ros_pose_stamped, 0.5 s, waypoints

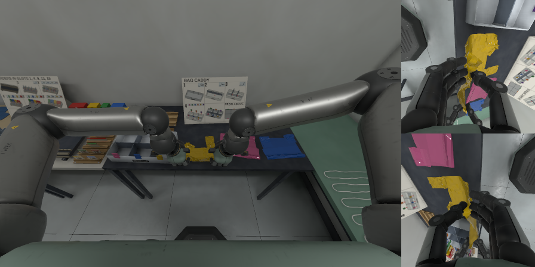R 458 -74 891, 34 13 -93, -94 0 -34, 0, tips 0 -10 145, 23 11 146, 0 7 146, -23 10 147. L 458 80 892, 34 -14 -93, 94 -1 35, 0, tips 0 10 145, 23 -11 147, 0 -7 146, -23 -10 147. Base. Head 0 49. Camera 133 0 1430, 66 0 -75, 0 -100 0
right_pose: {position: {x: 0.4576, y: -0.0736, z: 0.8914}, orientation: {x: -0.703, y: 0.687, z: -0.076, w: 0.169}}
right_gripper: {position: 0.0000}
right_thumb: {thumb_x: 0.0000, thumb_y: -0.0099, thumb_z: 0.1451}
right_index: {index_x: 0.0230, index_y: 0.0110, index_z: 0.1464}
right_middle: {middle_x: 0.0000, middle_y: 0.0071, middle_z: 0.1457}
right_ring: {ring_x: -0.0230, ring_y: 0.0098, ring_z: 0.1469}
left_pose: {position: {x: 0.4584, y: 0.0802, z: 0.8923}, orientation: {x: 0.706, y: 0.683, z: 0.077, w: 0.170}}
left_gripper: {position: 0.0000}
left_thumb: {thumb_x: 0.0000, thumb_y: 0.0098, thumb_z: 0.1451}
left_index: {index_x: 0.0230, index_y: -0.0113, index_z: 0.1465}
left_middle: {middle_x: 0.0000, middle_y: -0.0065, middle_z: 0.1461}
left_ring: {ring_x: -0.0230, ring_y: -0.0096, ring_z: 0.1466}
base: {forward: 0.0000, left: 0.0000, turn_left: 0.000}
head: {pan: 0.000, tilt: 0.852}

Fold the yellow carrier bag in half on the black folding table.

right_thumb: {thumb_x: 0.0000, thumb_y: -0.0082, thumb_z: 0.1444}
right_index: {index_x: 0.0230, index_y: 0.0109, index_z: 0.1464}
right_middle: {middle_x: 0.0000, middle_y: 0.0057, middle_z: 0.1449}
right_ring: {ring_x: -0.0230, ring_y: 0.0097, ring_z: 0.1469}
left_thumb: {thumb_x: 0.0000, thumb_y: 0.0084, thumb_z: 0.1439}
left_middle: {middle_x: 0.0000, middle_y: -0.0029, middle_z: 0.1447}
left_ring: {ring_x: -0.0230, ring_y: -0.0104, ring_z: 0.1465}
